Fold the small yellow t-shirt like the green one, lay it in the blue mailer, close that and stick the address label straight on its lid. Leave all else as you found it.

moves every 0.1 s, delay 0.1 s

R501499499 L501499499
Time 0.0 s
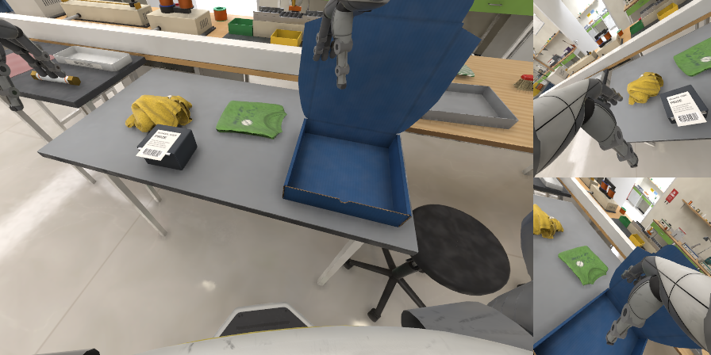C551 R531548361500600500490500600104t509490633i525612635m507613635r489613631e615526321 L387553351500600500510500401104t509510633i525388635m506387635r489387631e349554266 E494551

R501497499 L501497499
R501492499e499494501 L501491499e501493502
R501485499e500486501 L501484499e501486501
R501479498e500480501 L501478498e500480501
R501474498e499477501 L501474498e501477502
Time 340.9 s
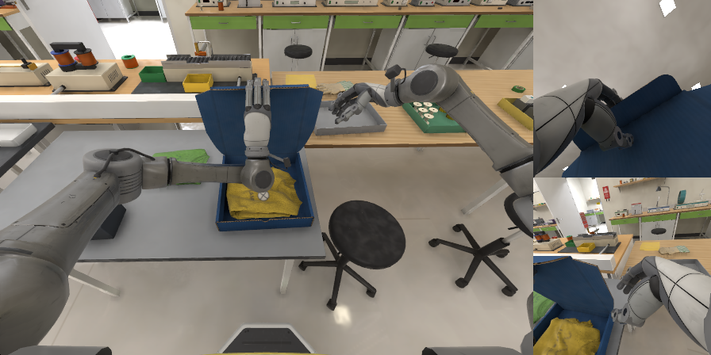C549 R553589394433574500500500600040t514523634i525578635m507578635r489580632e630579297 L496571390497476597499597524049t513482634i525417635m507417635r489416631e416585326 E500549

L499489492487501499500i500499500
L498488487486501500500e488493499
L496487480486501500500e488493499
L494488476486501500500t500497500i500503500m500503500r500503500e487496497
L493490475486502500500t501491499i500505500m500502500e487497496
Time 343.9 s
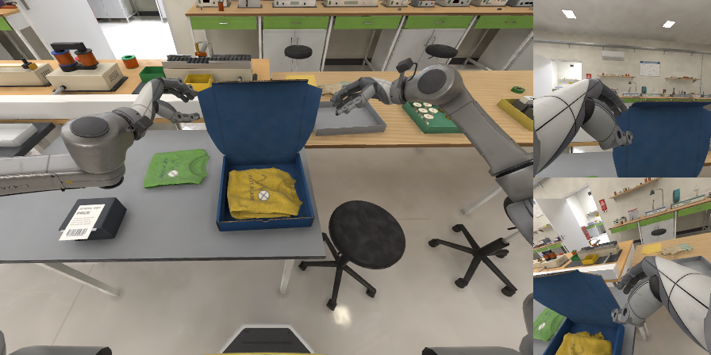C549 R553583396422562503504500600040t514523634i525578635m507578635r489580632e629582296 L452570373560556557525554420040t514477634i525421635m506421636r489421631e353549281 E500549

R500495500500502505500t500506499i500497499m500498499 L485502505489498492500t500494499m500503499e498490493
R500496500500502505500t500501500i500499500m500499500 L485503506490499491500t500499500i500500501m500502499r500501500
R500495500501503504500t500504500i500498500m500499500 L485503507490500490500t500498500i500501500
R500496500501504504500t500510498i499494499m500497499 L485504509490501489500t500490499i500506499m500503500
R500495500501503505500t500501500i500499500m500499500 L486504511491502489500t500501501i500501500m500500501e499507497
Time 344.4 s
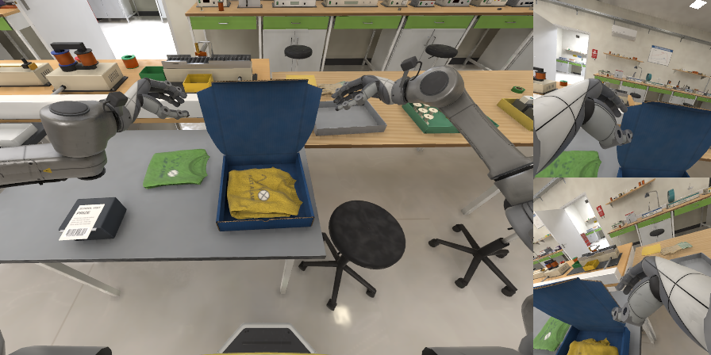C549 R554581397417556507508500600035t515526634i525577635m507577635r489578632e629584295 L444572376569556546533531411035t515474634i525423635m506424635r489422631e351543275 E500549

R499495501501503505500t499497500i500501500 L487504513491502489500e500511500
R499495501500504504500 L488505514491502489500e500512502
R500495500500504504500 L490505516491502489500m500499500e501510506
R500496500501503505500m500501500 L493505517491502489500e503509510
R500495501501503505500 L496504519493501491500
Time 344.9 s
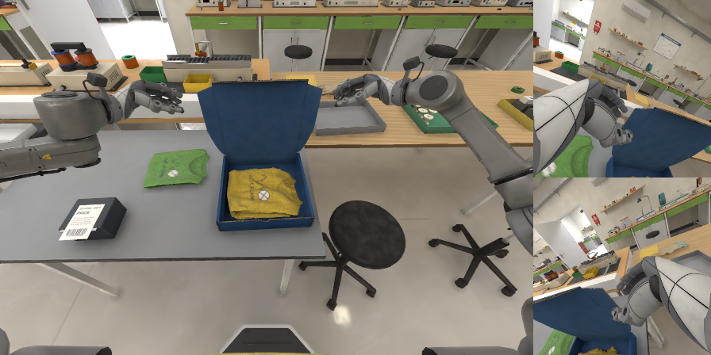C549 R553578398414549513515500599035t514525634i525576635m507576635r489578632e630586294 L438575384582546533533507406035t514475635i525423636m506424636r489422631e351547275 E500549

R500496501500504504500 L499503521496501495500
R500495501501503503500 L502501519499501498500
R500496500501502502500 L503501515
R500497499500502502500 L502501510500500500500
hold
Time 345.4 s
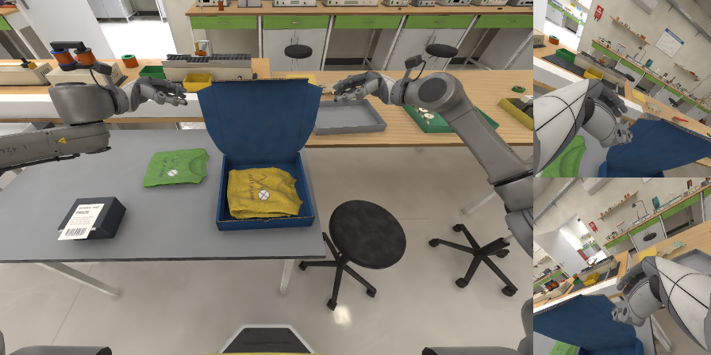C549 R553576400412543518520500598036t514525634i525576635m507577635r489578632e629586293 L439575394586542528531499405036t514475635i525423636m506423636r489422631e354549282 E500549

hold
hold
hold
hold
L501499500
R501499499
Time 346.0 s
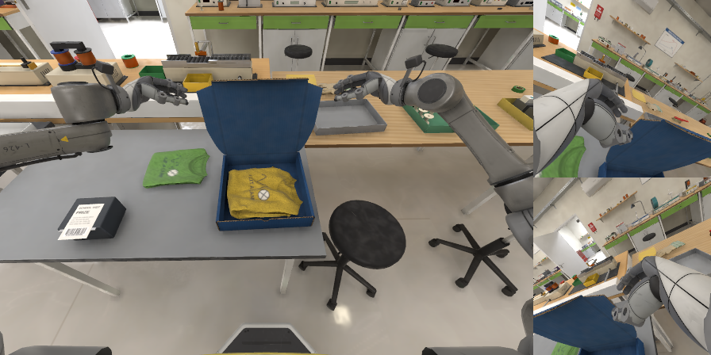C549 R553576400411542519521500598036t514525634i525576635m507577635r489578632e630587293 L439576395586542528531499405036t514475635i525423636m506423636r489422631e354549283 E500549

L501499499
hold
hold
R496500501m500499500r500498500 L503500501t500497500i500503500m500502500r500502500
R492501503501500500500i500501500m500501500r500497500 L506502503t501495499i500503499r500503500
R490502504t500509499i500496500m500498500 L508502504500501501500t501488498i500507499m500504499
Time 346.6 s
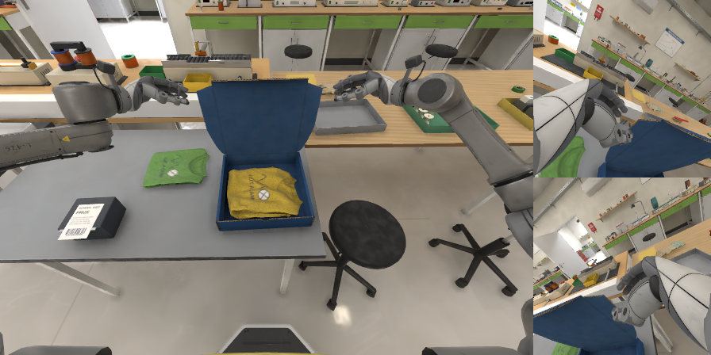C549 R552576400411542519521500598036t514525634i525576635m507577635r489577632e629587294 L439576396586542528531499405035t514475635i525424636m506424636r489423631e355549284 E500549

R490503503t500500501i500500501m500499500 L508502504t500498500i500503500m500503500r500502500
R491502502t500502500i500497500m500496500r500496500 L508502502t500499501i500503501m500505500r500504500
R491501501t500502501i500496500m500496500r500496500 L509501501501500500500t500495499i500503500m500503500r500504500
R490501500i500494500m500496500r500496500 L509501500t500501500i500501500m500501500r500501500
R490502500t500501500i500499500m500500501 L510503500t500501500i500501500m500501500r500502500
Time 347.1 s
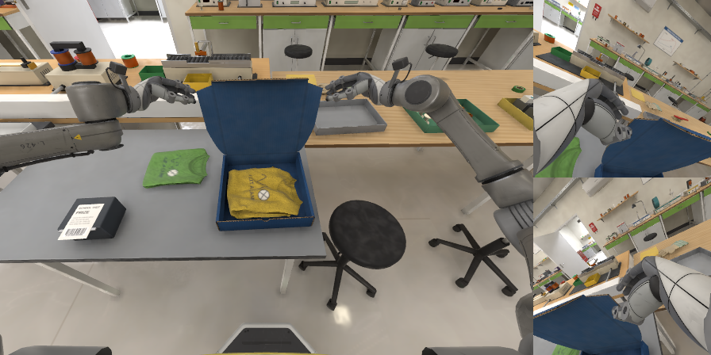C549 R547577402411542519521500598029t515528634i525573635m507574635r489572632e626587296 L444577398586543527530500405022t515468634i525430636m506430635r489428631e357551288 E500549

R490503500t501513496i499493498m500496499 L510503500
R490503499t500501500i500498500m500499500r500498500 L510502500t500500501i500502500m500502500
R490502499t500502501i500496501m500495500r500495500 L511502499t501496500i500505500m500505500r500504500
R491502499t500498502i501499501m500496501r500494500 L510502499t501495500i500506500m500505500r500505500
Rt500503500i500495500m500495500r500494500 L506501499t501494500i500506500m500505500r500505500
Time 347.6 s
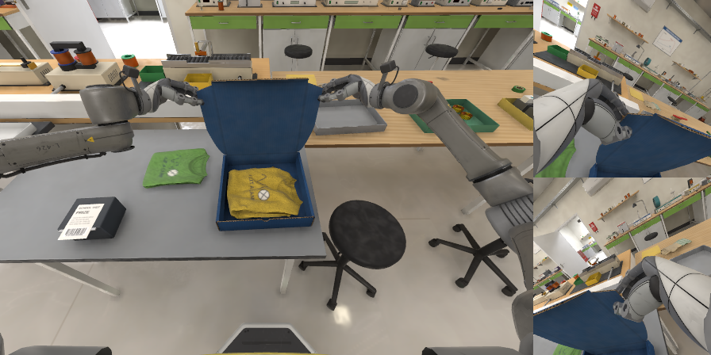C549 R542579403411542519521500598019t516534634i525568635m506570635r489568632e624588298 L449579398586542527530500405019t516468635i525432636m506432635r489431631e359555291 E500549

R498499498t501505500i500494500m500495500r500494500 Lt501495500i500506500m500505500r500505500
Rt501505500m500494500r500494500 Lt501496500i500506500m500505500r500505500
Ri500494500m500495500r500500499 Lt501495500i500506500m500505500r500505500
R500499499t501504500i500494500m500494500 Lt501495500i500506500m500505500r500505500
Rt501504500i500494499m500497499 Lt500500499m500505500r499500500
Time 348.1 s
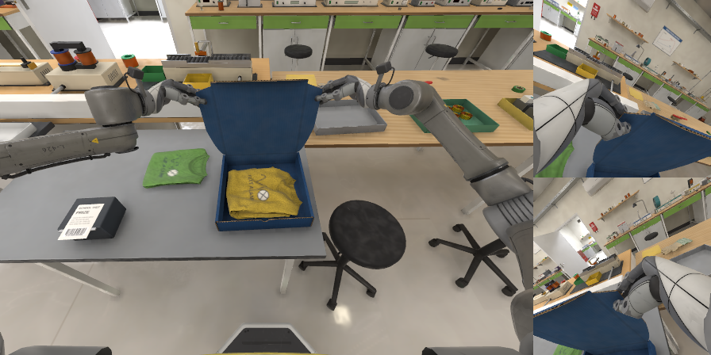C549 R540579403411542519521500598006t517539634i525561636m507562636r489560632e624588299 L451580399586542527530500405004t517461635i525442636m506440636r489438632e359556292 E500549

Rt501504500m500500499 Lt501486495i498508497m500503498r500503499
Rt501507497i499495498m500497498 Lt503471487i497514492m500506495r500506498
Rt502521491i497488495m500492497r500498500 Lt505461480i496519489m499509494r500506497
Rt504533483i495480491m499488495r500497499 Lt505463481r500507497
Rt504535481i495478489m499487494r500496499 Lt504464481m499510495
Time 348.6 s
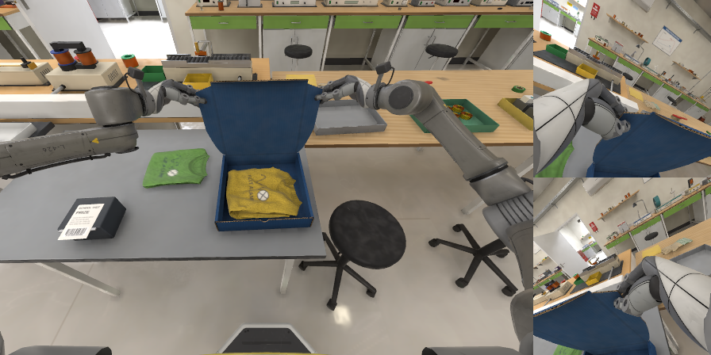C549 R540580403411542519521500598000t517543634i525556636m507560635r489563631e624588299 L451580398586542527530500405000t517458634i525446635m507442634r489440632e360556292 E500549

Rt504534482r500496499 Lt504465482i496520490r500506498
Rt504534482 Lt504465482
Rt504534482 Lt504465482
Rt504534482r500498500 Lt504465482
Rt504534482 Lt504465482
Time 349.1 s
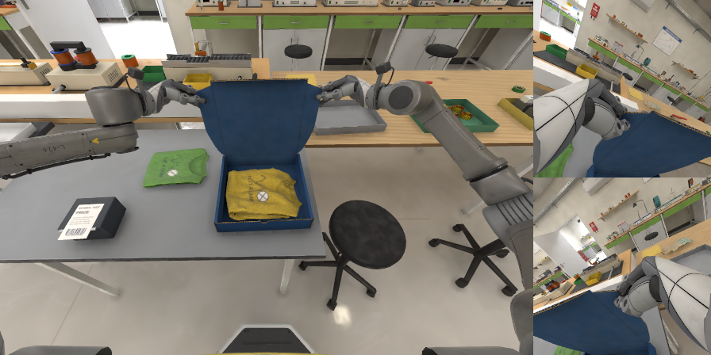C549 R540580403411542519521500598000t518544633i525556636m507559635r489557630e624588299 L451580399586542527530501405000t517457634i525445635m506442635r488440631e360556292 E500549

Rt504534482 Lt504465482
Rt504534482r500497499 Lt504465482
R501499498500501500500t504534482 L500499498500499500500t503465482
R501499498500502500500t504534482 L500499498500498500500t503465482
R501499497500504500500t504534482 L500499497499496500500t503465482r501506497
R501500496500506500500t504534482 L500499496499494500500t503465482
R501500495500507500500t504534482 L500499496500493500500t503465482
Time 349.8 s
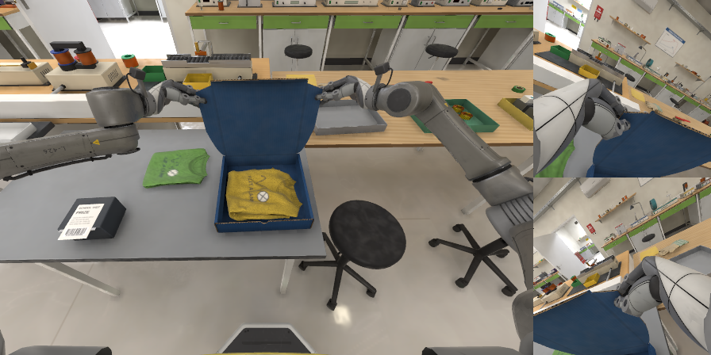C549 R540580402412542523525499597000t517544633i525556635m507559635r489557630e625588299 L451580398585543531534500406000t517457634i525445635m506442635r489440631e360556291 E500549

R500501495499507500500t504534482 L501500495500492500500t503465482
R500501495499508500500t504534482 L501500495500492500500t503465482
R500501495499508500500t504534482 L501500495500492499500t503465482
R500501494500508500500t504534482r500496498 L501500495500491499500t503465482
R500501494500509500500t504534482 L502500495499491500500t503465482e505513504
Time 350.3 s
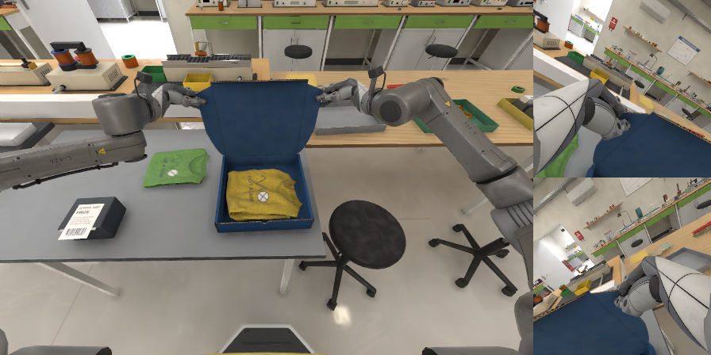C549 R540580401417542535539499592000t517544633i525555635m507559636r489558631e626587297 L451580397580542543547501412000t517457634i525446635m507442635r489439631e360561291 E500549

R499501494499509500500t503534482r500495498 L502500495499491500500t503465482e506514505
R498501494499509500500t503534482 L503500494500491500500t503465482i495519490m499511494e506514505
R498501493499509500500t503534482 L504500494500491500500t503465482e507515506
R497501493499508500500t503534482r500494497 L504500494499492500500t503465482e509517507
R496501493500508500500t503533483r500493497 L505500494499492500500t503466482e509517507
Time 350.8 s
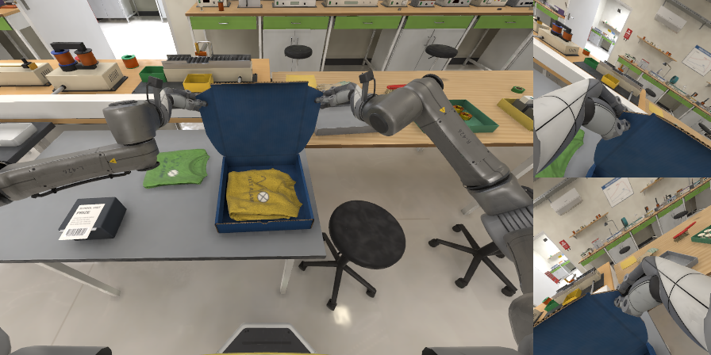C549 R540580399424543548553499585000t518544633i525555635m507560636r489559631e624592297 L452580395572542555561501421000t517457634i526446635m506441635r489437632e362568293 E500549

R495501493500508501500t503533483m498486493 L506500494500492499500t503466483r499510496e511518508
R494501493499507501500t503533483 L508500494500493499500t502466483e512518509
R493501493499507500500t503533483 L509500494499493500500t502466483e514518511
R491501493499507500500t503533483 L510499494499493500500t502466483e516518512
R490501493499506501500t503532483r500492496 L511499494500494499500t502467483m500512494e516518511
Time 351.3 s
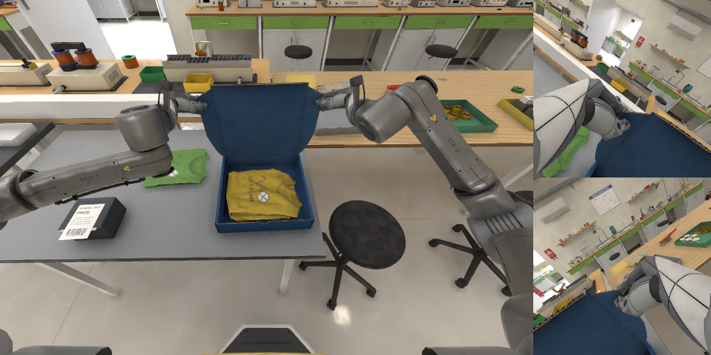C549 R539580396432543559565499576000t518544633i525556635m505560636r489559631e620596298 L453581392563543565572501430000t517457633i526445635m506441635r488437632e367577295 E500549

R489501494500504501500t503532483 L512500495500495499500t502467483e516518510
R488500494500503501500t502532483 L512500495500497499500t502467483e517517510
R488500494499503501500t502532483r501494497 L513499496500497500500t502468483i494521489e516515510
R488500495499503501500t502532484 L513499496500498500500t502468483i494522488
R488500496500502501500t502532483i495477488m501488494r501497499 L514499497500499500500t502468483i494523488r501505498
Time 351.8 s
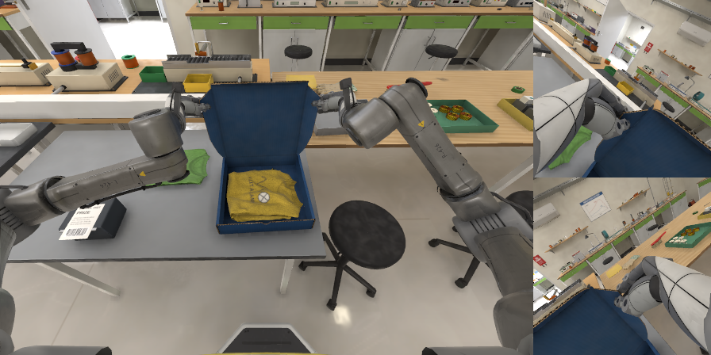C549 R537581394437543565572499569000t518544633i525557636m505558635r489556629e615599300 L455581390556542571578500438000t518456633i525443636m508442634r488442630e373585299 E500549

R488501496t502532483e494498507 L514500498500499500500t502468484
R488501496499500500500t502532483i495475488m500490495e498491509 L514500499t502468484r500503499
R488501497t502532483m498491495r499501501e500485511 L514500499499501500500t502468483r500501500
R489501498t502533483i496476488e503484509 L513500499t504465482i495523489r500501500
R490502498500498500500t504535482m499489495e502487507 L513501500500502499500t504465481m498510495r500501500e510508505
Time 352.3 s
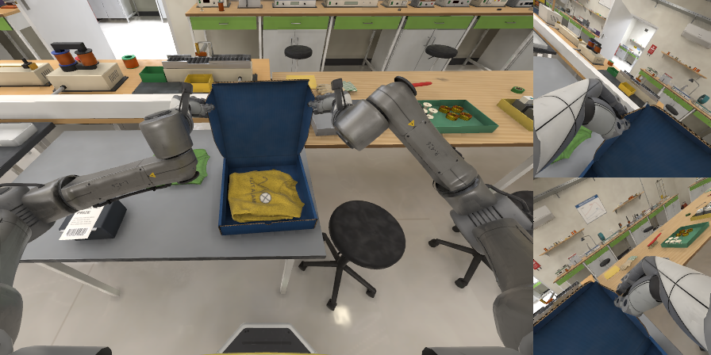C549 R534580393440542568575500566000t518544633i524559636m506558635r489554629e614596303 L458581389553543573581500441000t517456633i525442636m507443634r489445629e377587302 E500549

Rt504534482r500499500e500491506 Lt504465481e510510503
R491502498t504535481 Lt504465481r500501500
Rt504535481 Lt504465481
Rt504535481 Lt504465481r500502500
Rt504535481r500499500 L510500500500503501500t504465481
Rt504535481 Lt504465481
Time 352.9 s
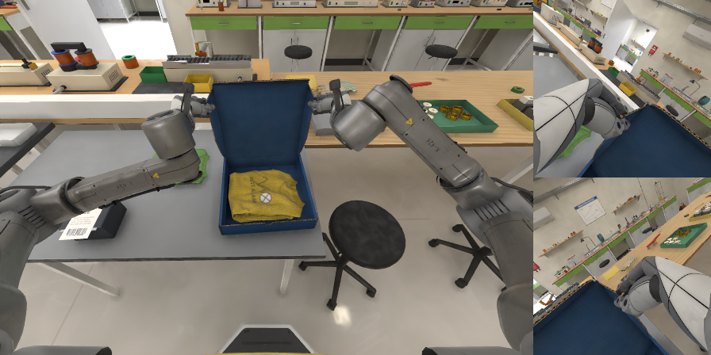C549 R534580393441542569576499565000t518544634i524559636m506558635r489553629e616592305 L458581389553542574581500442000t518456633i526441636m505443634r489445630e379590302 E500549

Rt504535481 Lt504465481r500502499
Rt504535481r500499500 Lt504465481r500503499
R491502498499496500500t502520491i498485494m500494497 L511500500t502480491i497514494m500505497r500501500
R491501498499495500500t500502500i500499500m500499500r500501500 L511500499500504500500t500498500i500501500m500501500r500500501
R491501497499493500500t500499500i499500500m500501500 L511499498500505500500t500501500i500499500m500499500r500499500
R492501497500491500500i499500500r500502500 L511499497500506500500r500499500
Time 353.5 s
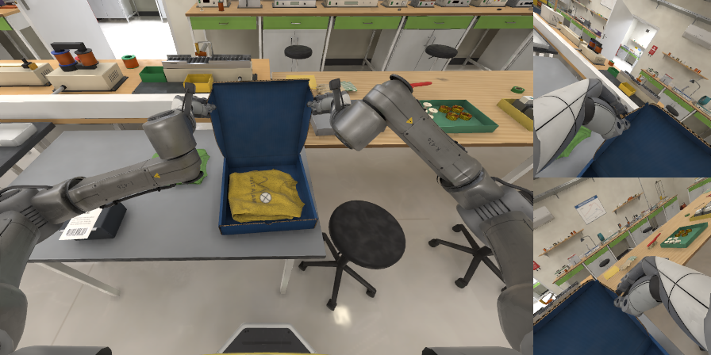C549 R533580393440542568575500566000t517543634i525561637m506559635r489552629e616592305 L459581389553542574581500442000t517457634i526440637m505442635r489446630e379590303 E500549

R494501497500490500500i499496499m500498499r500501500 L510499496500507500500i499504499
R496501496500489501500i500496499m500498499 L508500496500509500500i499505499r500499500
R496501495500489501500t500500499i500497498m500501499r500503500 L507500496500511500500t500502499i499503498m500500498r500496500
R495501495500489501500t499495499i499500497m500506499r500509501 L506499496501512499500t499506499i499496498m500495498r500491500
R495500495500488501500t500498500i499494496m500503500r500506501 L505499496501512499500t500503500i498503497m500498499r500494500
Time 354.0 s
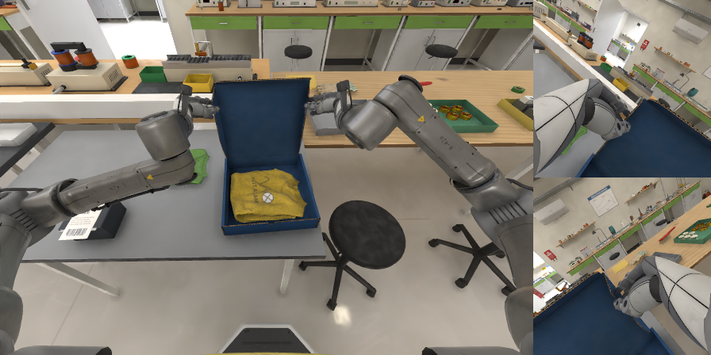C549 R531580391430541558564500577007t517541634i525569638m506559635r489554629e621590301 L461581387561542567574500433008t517460634i527433638m505438635r489444630e376589300 E500549

R497500495501488501500t499495500i499494495m500505500r500508501 L504499496501511499500t499505500i498503496m501496499r500493501
R497500496501489501500t499497501i500491496r500506501 L503499496501511499500t499504501i498505496m501495500r500494501
R497500496500489501500t499493500i500496496m500507500r500509501 L503500497501511499500t499507500i498501496m501490500r500491501e488491491
R498500496500489501500i501497498m500505500r500506501 L503500497501511499500t499505501i499503498m501493501r500494500
R499500497501489501500t499493500i501503499m500507500r500507501 L502499497501511499500t499506500i499500499m500495501r500493500
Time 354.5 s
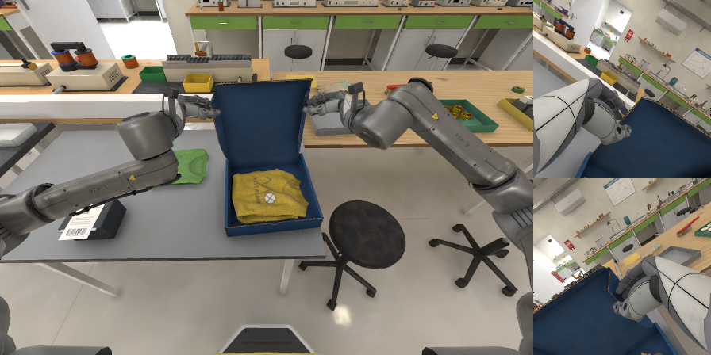C549 R530581389420540544549500587016t516535634i524567633m506567635r489566631e627586297 L462581386573540555560500420022t516467634i524429634m506430634r489432631e369586293 E500549

R500500498501490501500i501505501r500505500 L502499497501511499500i500501500m500500501r500496500
R500499498501490502500i500506502 L502500497501511499500t500502500
R500499498500490502500i500505502 L501500498501510499500i501501501
R501499499500490501500i500504502 L500499499501510499500
R502500499500490501500 L498499499500510498500i501499502
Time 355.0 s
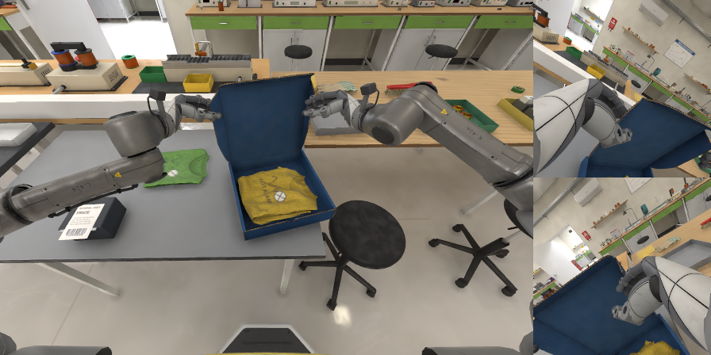C549 R530581388412538529531500595029t515528634i525572634m506574635r488574631e632579295 L463581384583538541544500410029t515472634i524428634m507426635r489426631e364582289 E500549

R502500499501491501500i500500501 L497499499500509498500
R502499499501491501500 L497499498501509499500
R503499500500491501500 L497499499501510499500
R503500500500491501500 L498500499500509499500
R503500500500492502500 L498500500500508500500
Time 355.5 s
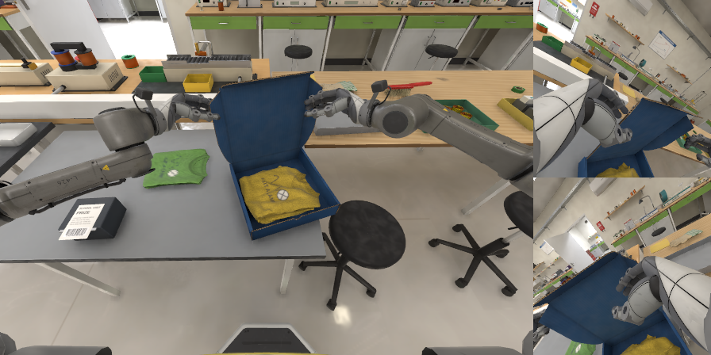C549 R531581387408536513514500599030t515528634i525574635m506574635r488574631e634572295 L462581384590535525527500404030t515472634i525427636m507426635r489426631e360576286 E500549

R502500499500493502500 L497499500500507500500
R501499499501494501500 L497498499500505499500
R500499498501496501500 L498499499500503499500
hold
hold
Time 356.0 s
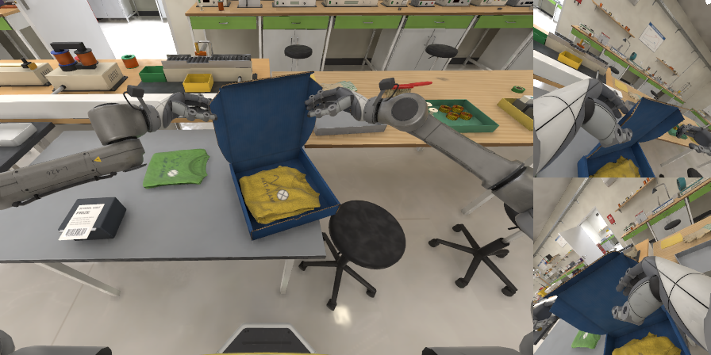C549 R532581387406535502502500600030t515528634i525574635m506574635r488574631e631581294 L461581383593534515516499401030t515472634i525427636m507426635r489426631e358570286 E500549

hold
R500499499
B500507500
B500518500
B500522500
B500516500
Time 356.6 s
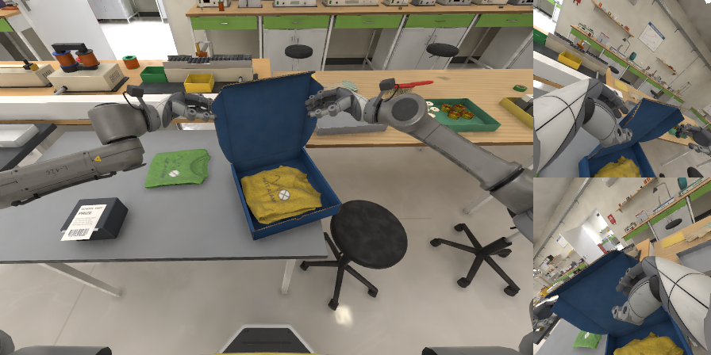C549 R531581387406534502502500600030t515528634i525574635m506574635r488574631e629582294 L461581384593535515516500401030t515472634i525427636m507426635r489426631e356570286 E500549

B495506500
B482500500
L508496496501500501500 B467499500
B459500499
B460500500
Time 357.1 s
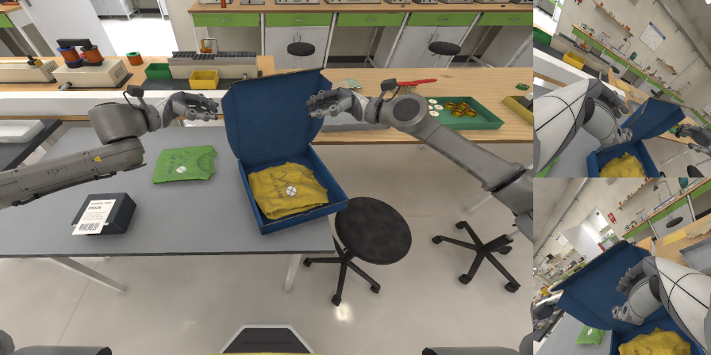C549 R532582386406534502502501600030t515528634i525574635m506574635r488574631e631582291 L461581382593535515516499401030t515472634i525427636m507426635r489426631e357569283 E500549

B470500500
hold
hold
hold
hold
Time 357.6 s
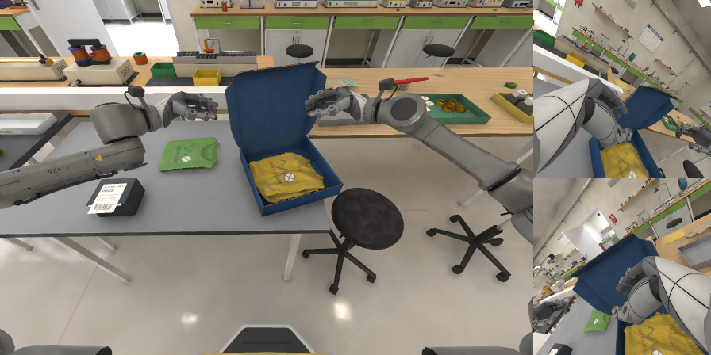C549 R532581388406534502502500600030t515528634i525574635m506574635r488574631e631582296 L461581385593534515516500401030t515472634i525427636m507426635r489426631e359570288 E500549

hold
hold
hold
hold
hold
